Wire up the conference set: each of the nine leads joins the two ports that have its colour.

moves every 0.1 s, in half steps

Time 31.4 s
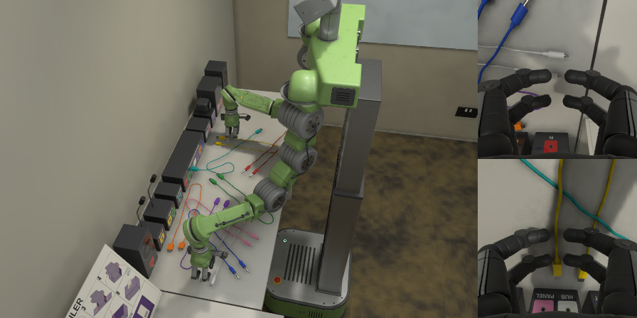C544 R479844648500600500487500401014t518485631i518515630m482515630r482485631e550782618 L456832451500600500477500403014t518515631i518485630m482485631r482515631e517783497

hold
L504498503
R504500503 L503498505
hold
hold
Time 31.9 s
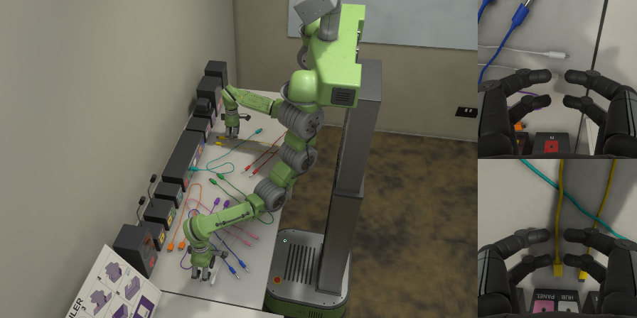C544 R479845648500600500487500401014t518485631i518515630m482515630r482485631e550782618 L456832452500600500477500403014t518515631i518485630m482485631r482515631e517783497

hold
R489504504500498500500
R477508504
R477514504501498502500
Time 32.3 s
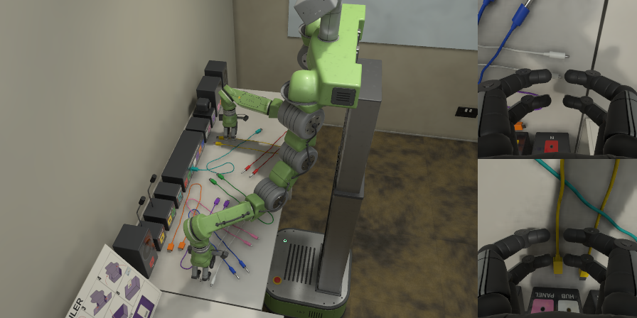C544 R476846648500600500488500401014t518485631i518515630m482515630r482485631e547781619 L457832452500600500477500403014t518515631i518485630m482485631r482515631e517783497

R486520503
R492522502
R498518501
R500510500
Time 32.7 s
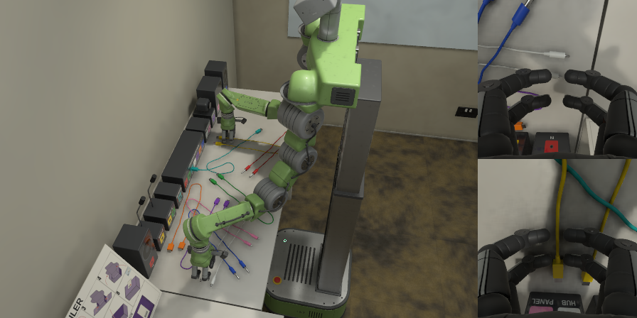C544 R474850649500600500489500401014t518485631i518515630m482515630r482485631e545782619 L456832452500600500477500403014t518515631i518485630m482485631r482515631e517783497

hold
R503500501
hold
Rt500503500i500498500m500497500r500503500
Rt500506500i500496500m500495500r500505500
Ri500496500r500505500
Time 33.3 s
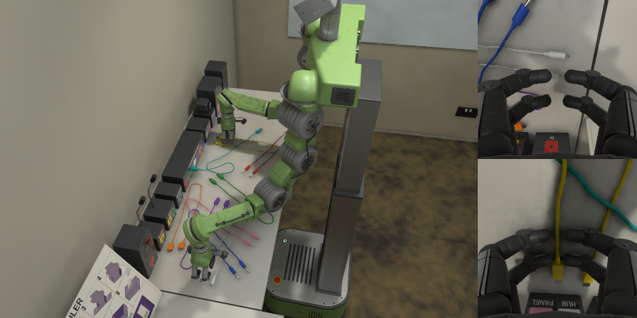C544 R474851649500600500489500401010t518487631i518513630m482513630r482487631e545782619 L456832452500600500477500403014t518515631i518485630m482485631r482515631e517783497

Rt500504500i500496500m500495500r500505500
Rt500504500i500496500m500495500r500505500
Ri500496501m500495500r500505500
Rt500504500i500495501m500501500r500500499
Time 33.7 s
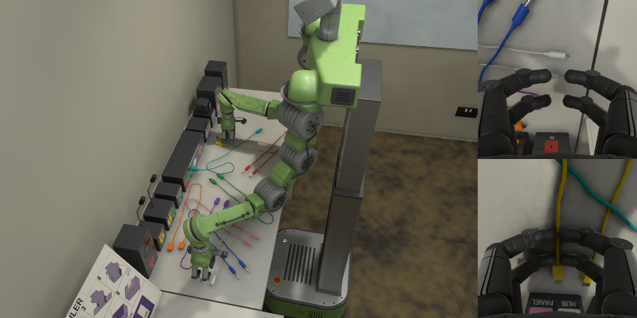C544 R474850649500600500489500401001t518492631i518509631m482509631r482491632e545782619 L456832452500600500477500403014t518515631i518485630m482485631r482515631e517783497

Rt500505499i500495500m500501499
Ri500494499
Rt500501498i500497498m500498499r500502499
Rt500507494i500488492m500489494r500511494
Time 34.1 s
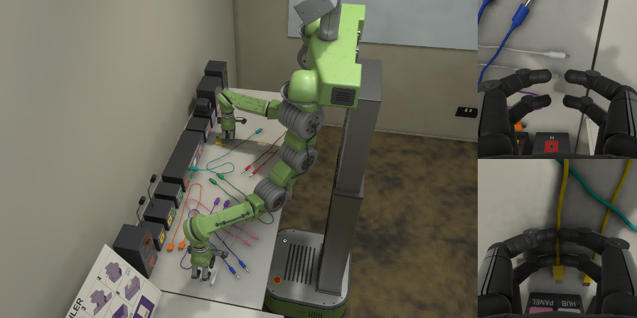C544 R474850649500600500489500401000t518493632i518508632m482510631r482490631e545782619 L456832452500600500477500403014t518515631i518485630m482485631r482515631e517783497

Rt500514489i500479485m500480487r500520487
Rt500518486i500474479m500475481r500525481
Rt500516487i500476482m500478484r500522484
Rt500514490i500480486m500482488r500518488
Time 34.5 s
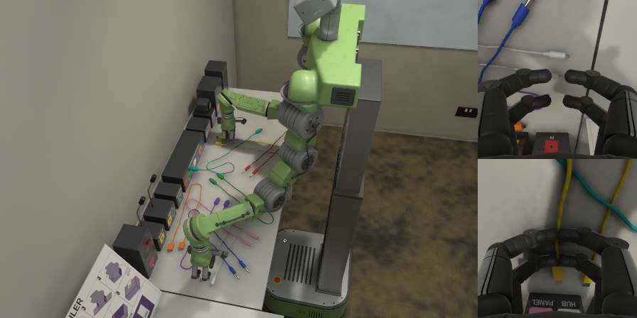C544 R474851649500600500489500401000t518494631i518507631m482508630r482492630e545782619 L456832452500600500477500403014t518515631i518485630m482485631r482515631e517783497

Rt500511492i500483489m500485491r500515491
Rt500509494i500487492m500489494r500511494
Rt500506496i500491495m500493496r500507496
R503498501t500504497i500493496m500495497r500505497
R503492501
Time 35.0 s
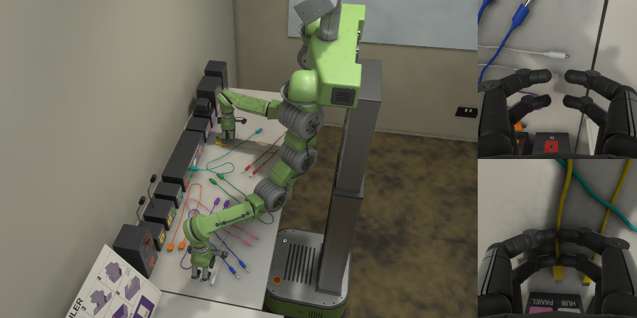C544 R474850649500600500489500401000t518493632i518507631m482508630r482492630e545782619 L456832452500600500477500403014t518515631i518485630m482485631r482515631e517783497

R501482502m500495497r500505497
R501470502
R503464501
R503476501
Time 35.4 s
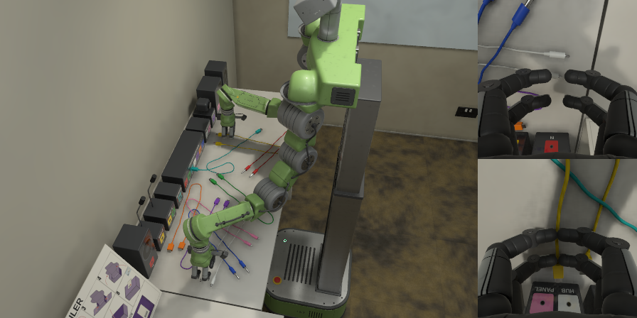C544 R474845649499600501489500401000t518493632i518507631m482508630r482492630e546781619 L456832452500600500477500403014t518515631i518485630m482485631r482515631e517783497

hold
hold
hold
hold
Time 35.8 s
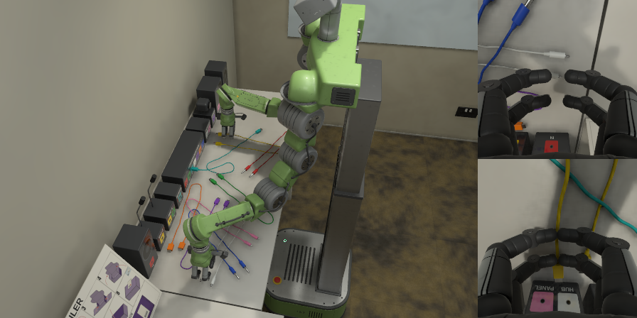C544 R474844649500600500489500401000t518493632i518507631m482508630r482492630e545781619 L456832452500600500477500403014t518515631i518485630m482485631r482515631e517783497

R509474500 L493494516
R518448504500502500500 L485490534
R524436523500518500500 L475492553
R529442548499538498500 L467496564
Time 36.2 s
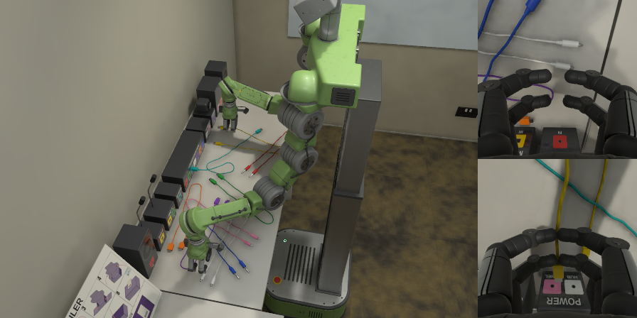C544 R478833652499600501480501402000t518493632i518507631m482508630r482492630e547779619 L452831460500600500477500403014t518515631i518485630m482485631r482515631e516783499

R533464571497552499500 L469502559
R536488585500558500500 L479506544
R544498588500560500500 L490504524
R551498584500562500500
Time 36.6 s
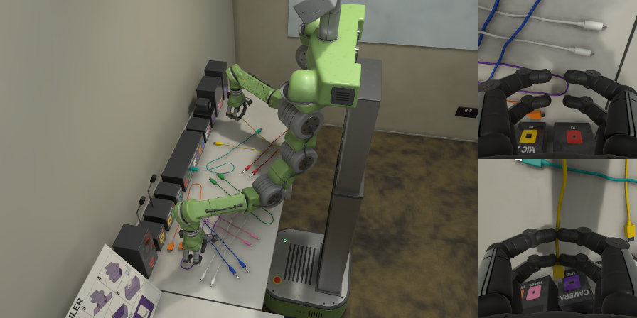C544 R486831669499600499440499420000t518493632i518507631m482508630r482492630e548778623 L448832468500600500477500403014t518515631i518485630m482485631r482515631e515784502

R558498580502564499500
R562498575502566499500 L503498498
R565500571500566500500
R568500569499566498500
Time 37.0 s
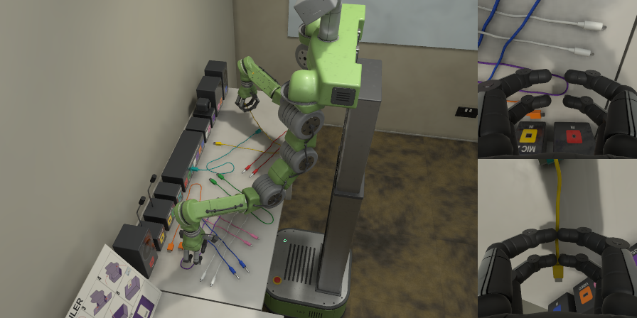C544 R500830686499600500409499459000t518493632i518507631m482508630r482492630e550779628 L448832468500600500477500403014t518515631i518485630m482485631r482515631e515784502

R572498567501564497500
R576500563502562499500
R581500558502560499500e516496516 Le500502500
R585500553502558499500
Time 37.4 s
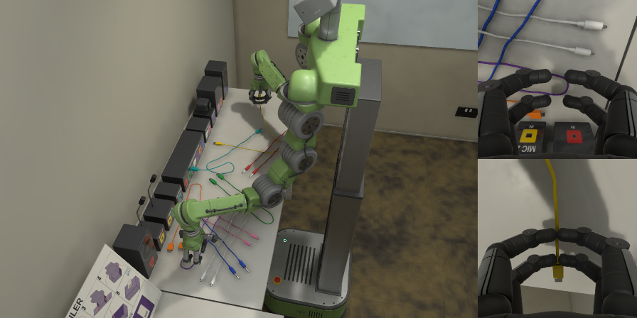C544 R516831699500600500400500504000t518493632i518507631m482508630r482492630e553779632 L448831468500600500477500403014t518515631i518485630m482485631r482515631e515784502

R589502544502554499500
R588502535500546500500
R575504527499532498500
R555502524501518497500
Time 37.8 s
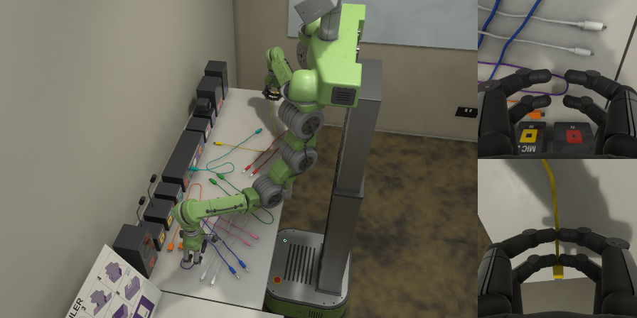C544 R533831706500600499406500534000t518493632i518507631m482508630r482492630e557780634 L448831468500600500477500403014t518515631i518485630m482485631r482515631e515784502

R530500513502508499500
hold
R502500499
hold
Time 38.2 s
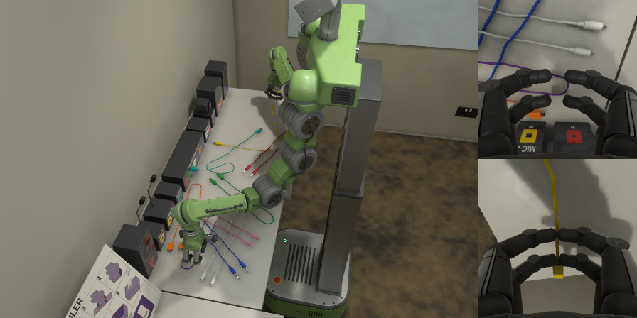C544 R536832707500600500407500536000t518493632i518507631m482508630r482492630e558780634 L448832468500600500477500403014t518515631i518485630m482485631r482515631e515784502

B499501500
B493507500
R502498499 B482517500
B474526500
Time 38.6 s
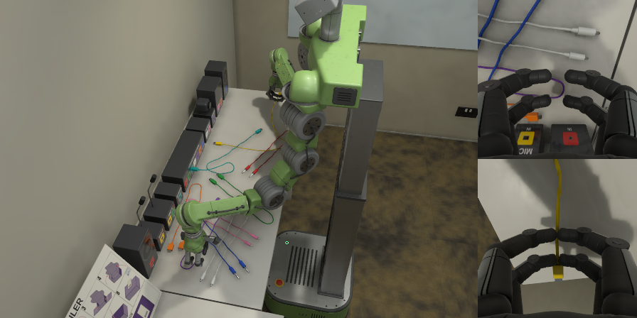C544 R537833705500600499407501536000t518493632i518507631m482508630r482492630e560780630 L449831466500600500477500403014t518515631i518485630m482485631r482515631e518784498

B472529500
B477524500
B487512500
hold
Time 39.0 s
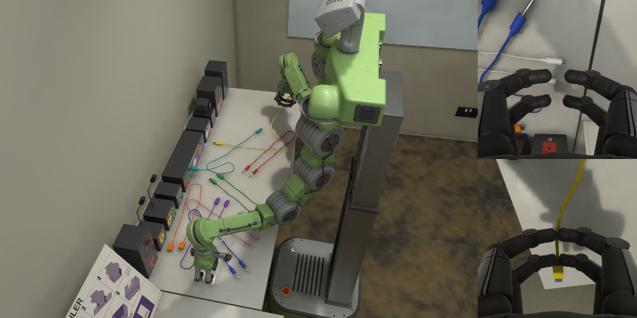C544 R547829689499600502407499536000t518493632i518507631m482508630r482492630e567780619 L459832449499600502477502403014t518515631i518485630m482485631r482515631e525784486

hold
hold
hold
hold
